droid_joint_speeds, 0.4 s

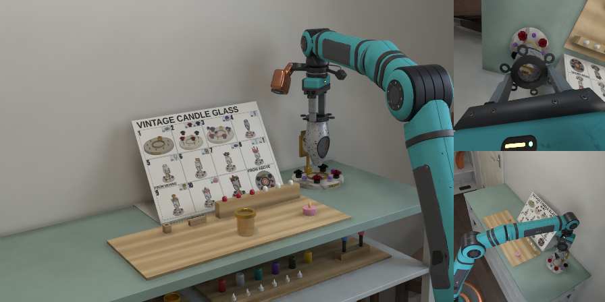R joints 5 21 67 0 92 -46, 864 -76 1018, 1 0 -100, -65 76 -1, 70. Camera -759 833 1424, 90 -34 -27, -36 -93 -4

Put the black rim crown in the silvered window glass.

[0.00, 0.00, 0.00, 0.00, 0.00, 0.00, 0.28]
